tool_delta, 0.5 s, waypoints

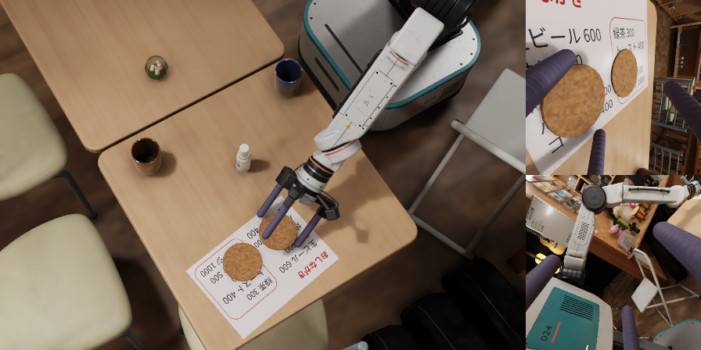R 98 1270 1294, 60 7 -80, -80 14 -59, 116. L 114 1654 569, -52 58 -63, -37 -81 -45, 110. Camera 2398, 5 92 39, 100 -5 0

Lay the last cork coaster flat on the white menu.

R500499499500500500500 L499536441500500500506
